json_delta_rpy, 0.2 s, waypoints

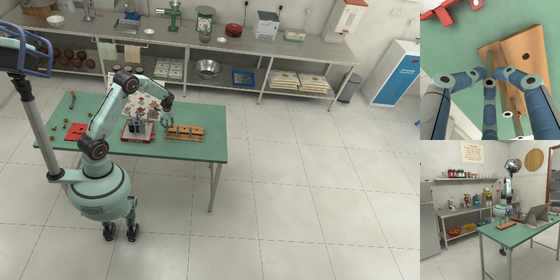R 375 -352 112, 0 0 -100, 55 -83 0, 14, tips 0 -16 147, 12 7 147, -14 8 147. Base. Camera -977 -458 1437, 68 -11 -73, -3 -99 11

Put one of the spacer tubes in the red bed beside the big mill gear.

{"arm": {"position": {"x": 0.2, "y": -0.1, "z": 0.3}, "rotation": {"roll": -0.2, "pitch": 0.0, "yaw": 0.0}, "grip": 0.00, "thumb": {"thumb_x": 0.0, "thumb_y": 16.0, "thumb_z": -9.0}, "index": {"index_x": -20.0, "index_y": -12.0, "index_z": -14.0}, "middle": {"middle_x": 21.0, "middle_y": -11.0, "middle_z": -13.0}}, "base": {"forward": -0.3, "left": 0.3, "turn_left": 0.0}}
